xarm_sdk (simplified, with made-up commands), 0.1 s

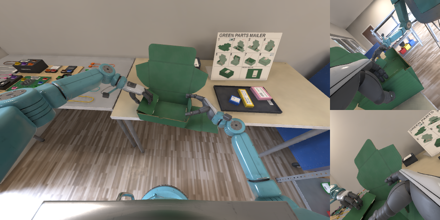R 520 -114 903, 15 98 -12, 99 -14 9, 96, tips 14 -11 123, 21 103 125, 4 103 125. L 561 111 871, -2 -29 -96, 10 95 -29, 39, tips 15 -20 124, 21 -74 125, 4 -74 125. Base. Head 0 52. Camera 158 0 1317, 62 0 -79, 0 -100 0
right.set_servo_cartesian([520.1, -114.2, 903.4, 143.1, -81.4, 118.7])
right.set_gripper_position(850)
right.move_thumb(14.1, -10.8, 123.2)
right.move_index(21.0, 103.0, 124.9)
right.move_middle(3.9, 103.4, 125.1)
left.set_servo_cartesian([560.9, 111.5, 871.2, -163.3, 0.3, 174.3])
left.set_gripper_position(346)
left.move_thumb(15.4, -20.3, 124.1)
left.move_index(21.4, -74.3, 125.2)
left.move_middle(4.2, -74.3, 124.9)
base.move(0.0, 0.0, 0.0)
head.move(0.1, 51.8)

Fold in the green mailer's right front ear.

right.set_servo_cartesian([520.1, -114.2, 896.7, 139.5, -82.3, 122.2])
right.move_thumb(15.4, -9.2, 123.7)
right.move_index(21.0, 103.1, 124.8)
right.move_middle(4.0, 103.2, 125.2)
left.set_servo_cartesian([560.8, 111.5, 870.5, -159.8, 0.2, 174.3])
left.set_gripper_position(321)
left.move_thumb(15.3, -22.3, 124.2)
left.move_index(21.4, -73.6, 125.2)
left.move_middle(4.2, -72.5, 124.6)
base.move(0.1, -0.1, 0.0)
